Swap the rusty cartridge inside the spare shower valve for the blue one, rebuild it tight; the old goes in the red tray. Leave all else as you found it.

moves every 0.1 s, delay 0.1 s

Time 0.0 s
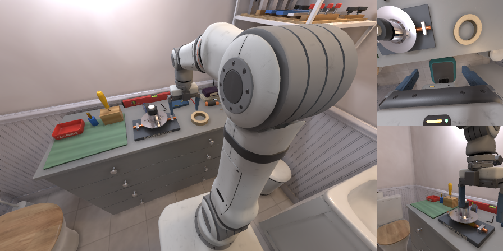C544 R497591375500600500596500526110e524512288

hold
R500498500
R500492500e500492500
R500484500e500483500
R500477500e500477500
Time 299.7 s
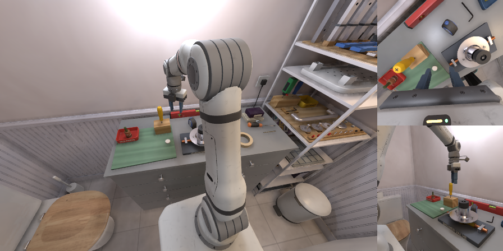C544 R483608398500600499597499474045e513520315

R461492515500443501500
R461494516500447500500
R464497515500463500500
R471500512500480500500
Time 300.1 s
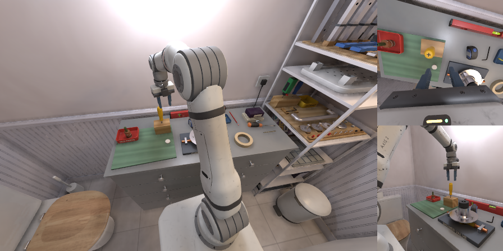C544 R467604405500600500586500552045e505526322

R481502508
R490504504
R496503501500500501500
hold
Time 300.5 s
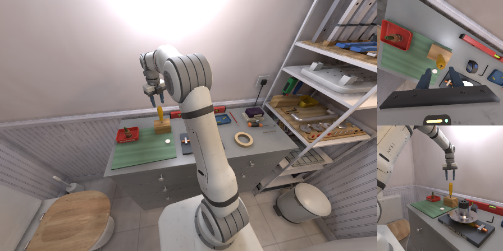C544 R458605409501600500575500566045e500530327

hold
hold
hold
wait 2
R501510501
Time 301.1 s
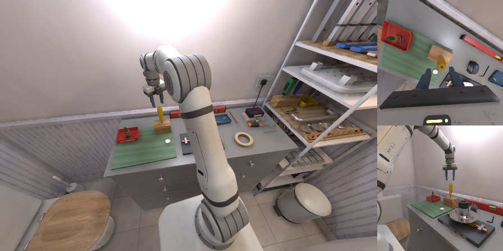C544 R458606409500600500575500566045e500530327

R501522502500500501500
R501536502499500501500
R501543501499500502500
R501540500
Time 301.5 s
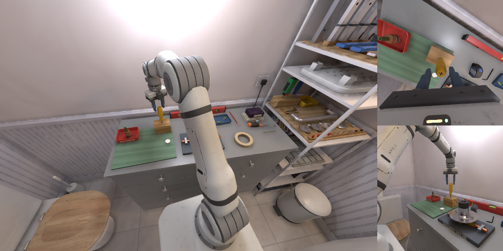C544 R458616409499600499575502566045e500531329

R500530500
R500518500500500500500
R500511500
R500505500
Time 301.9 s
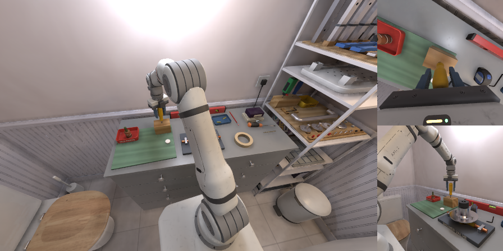C544 R458628410498600498575503566045e498534333

hold
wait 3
R500500500500500500460
R500500500500500500460
R501500500500500500460
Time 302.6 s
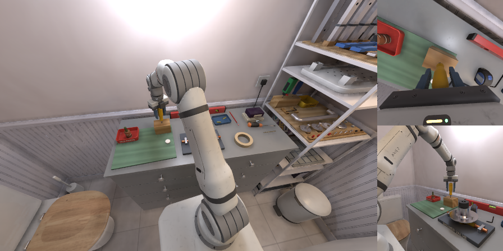C544 R458629410498600498575503566045e498535333

R501499500500500500460
R500499500500500500466
hold
R500494500
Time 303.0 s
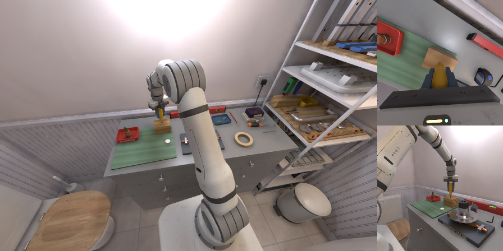C544 R458629410498600498575503566027e498535333

R500484500
R500470500
R500457500
R503454499500493500500
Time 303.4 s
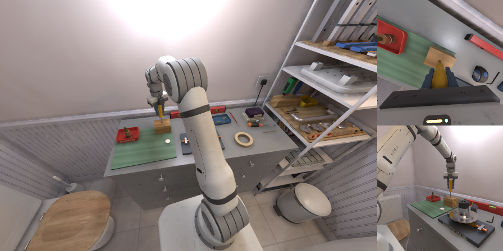C544 R458620410498600498575503566027e499533332

R510458496500481500500
R522467491500468500500
R536473486500458500500
R546479481500452499500
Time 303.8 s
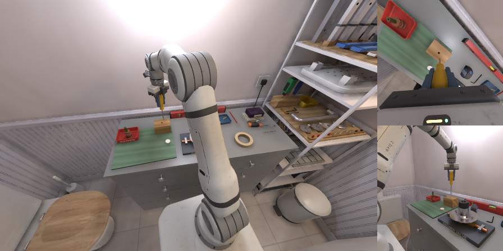C544 R465604407498600498549503587027e503528326

R551484479501449499500
R552488479501448499500
R552489479500449500500
R552490479500449500500
